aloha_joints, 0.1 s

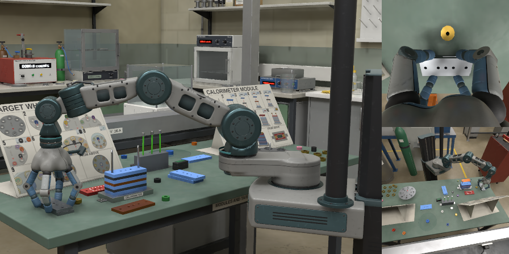R joints -15 -9 57 52 0 71 -81, 698 251 880, 0 0 -100, -26 97 0, 70, tips 0 -45 157, 45 0 157, 0 44 157, -44 0 157. Torso joints 581. Base. Camera -112 1550 1342, 30 -94 -16, -95 -30 1
[-0.254, -0.161, 1.003, 0.912, 0.008, 1.231, -1.422, 0.43, 0.000, -0.045, 0.157, 0.045, 0.000, 0.157, 0.000, 0.044, 0.157, -0.044, 0.000, 0.157, 0.581, 0.000, 0.000, 0.000]

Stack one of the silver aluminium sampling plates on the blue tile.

[-0.254, -0.161, 0.999, 0.912, 0.008, 1.234, -1.422, 0.34, 0.000, -0.029, 0.152, 0.020, -0.001, 0.149, 0.000, 0.021, 0.149, -0.021, -0.001, 0.150, 0.581, 0.000, 0.000, 0.000]
